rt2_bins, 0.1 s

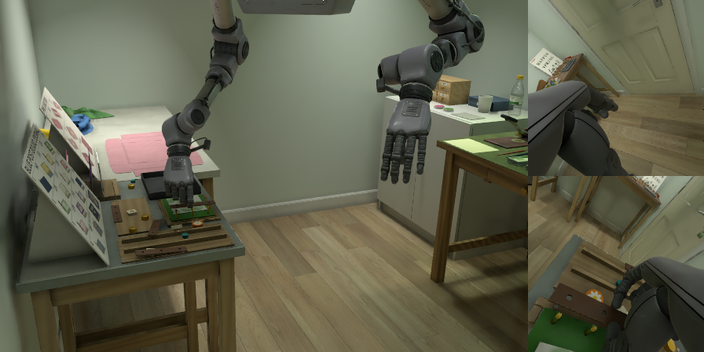R 140 -255 47, 0 0 -100, 83 56 0, 9, tips 15 28 109, 22 60 110, 5 45 63, -12 43 56, -28 40 51. L 217 314 266, 0 0 -100, -100 0 0, 96, tips 15 12 123, 26 -105 124, 5 -106 125, -16 -106 122, -40 -102 103. Base. Camera 1219 490 595, -85 -40 -33, -43 90 0

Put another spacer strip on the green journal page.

0 127 127 128 128 128 128 255 128 128 128 128 128 128 128 128 128 128 128 128 128 128 128 128 128 128 128 128 128 0 128 128 128 128 128 128 128 128 128 128 128 128 128 128 128 128 128 128
